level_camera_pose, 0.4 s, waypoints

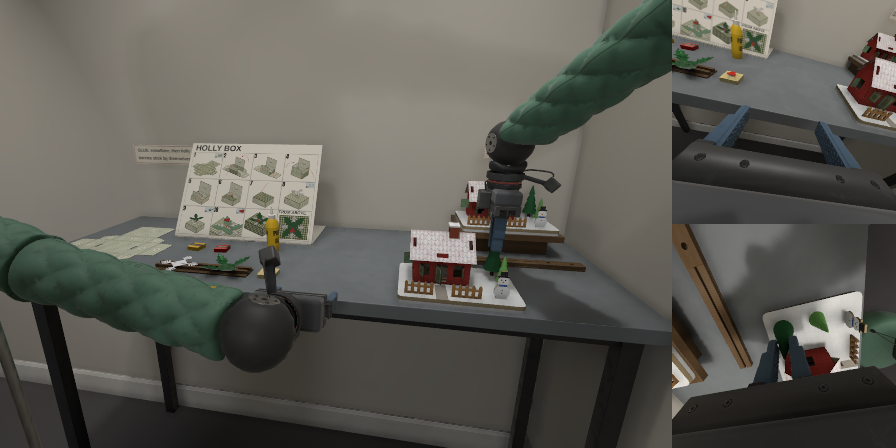R 337 248 714, -1 100 1, -20 1 -98, 16. L -55 298 573, 18 26 95, 98 0 -19, 92. Base. Camera 334, 0 28 96, 100 0 0
R584562429499600501480501402016 L486574393518526595598500481092 B500500500

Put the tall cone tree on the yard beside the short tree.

R584563428500600500480500402011 L486574393519526595598500481092
